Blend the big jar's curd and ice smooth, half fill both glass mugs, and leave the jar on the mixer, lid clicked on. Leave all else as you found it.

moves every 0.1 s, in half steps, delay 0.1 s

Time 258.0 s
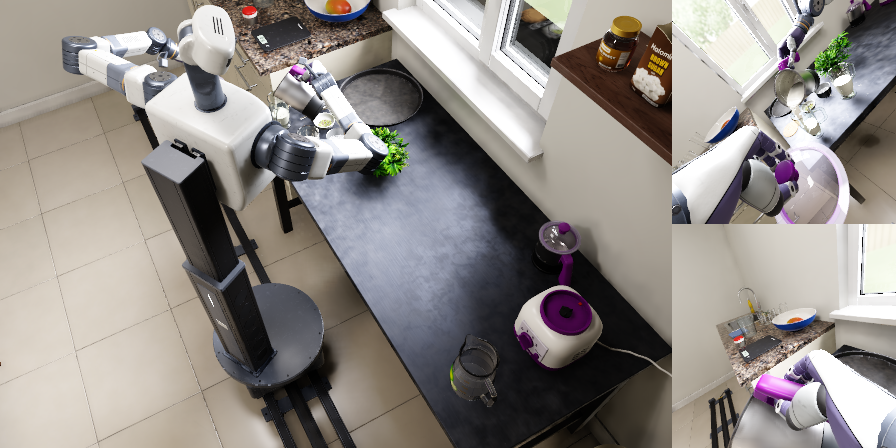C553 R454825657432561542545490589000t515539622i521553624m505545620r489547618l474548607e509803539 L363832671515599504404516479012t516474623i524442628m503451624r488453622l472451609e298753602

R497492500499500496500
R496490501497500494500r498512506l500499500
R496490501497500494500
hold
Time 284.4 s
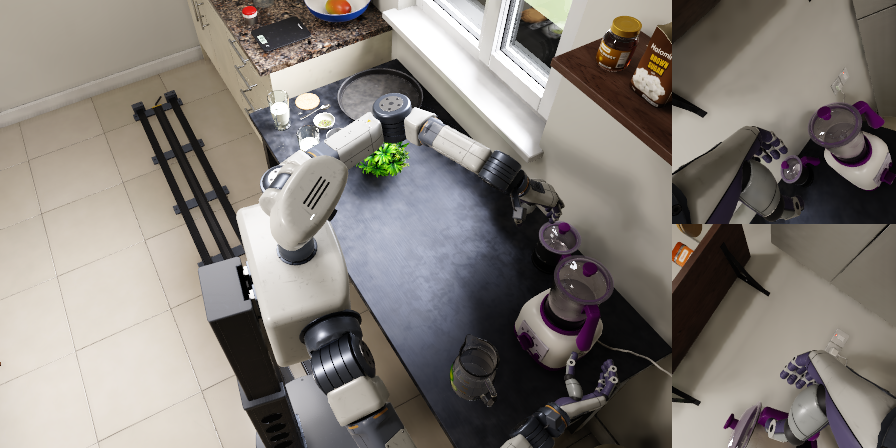C553 R629809379528486595596500471058t515510624i521583625m504583625r488583622l472586609e532791293 L608781459508600503401508491063t515492624i521414625m504415625r488414622l472412609e524747516

hold
hold
hold
hold
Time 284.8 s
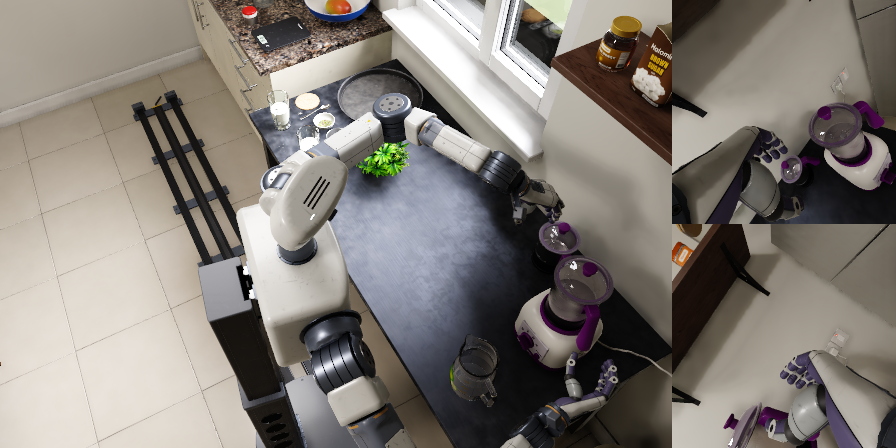C553 R629809379528486595596500471058t515510624i521583625m504583625r488583622l472586609e532791293 L608781459508600503401508491063t515492624i521414625m504415625r488414622l472412609e524747516

hold
hold
hold
hold
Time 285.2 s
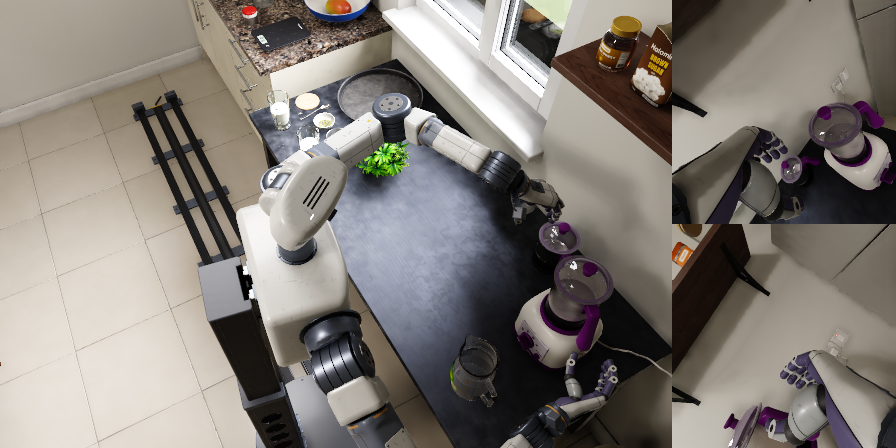C553 R629809379528486595596500471058t515510624i521583625m504583625r488583622l472586609e532791293 L608781459508600503401508491063t515492624i521414625m504415625r488414622l472412609e524747516

hold
hold
hold
hold
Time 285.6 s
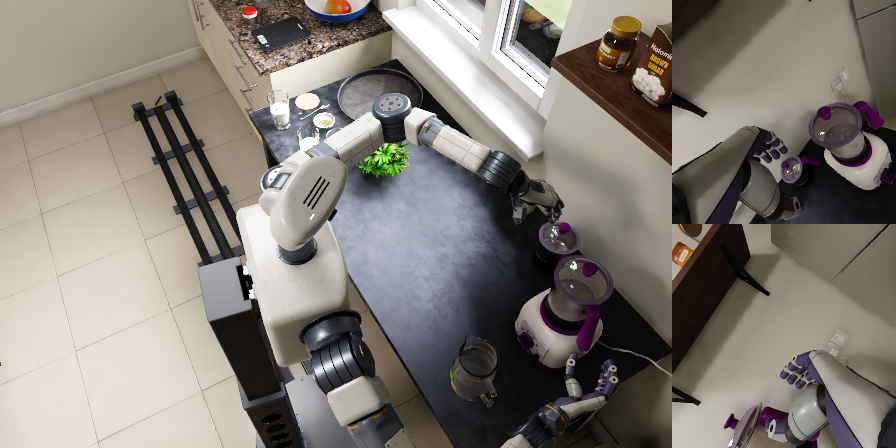C553 R629809379528486595596500471058t515510624i521583625m504583625r488583622l472586609e532791293 L608781459508600503401508491063t515492624i521414625m504415625r488414622l472412609e524747516

done
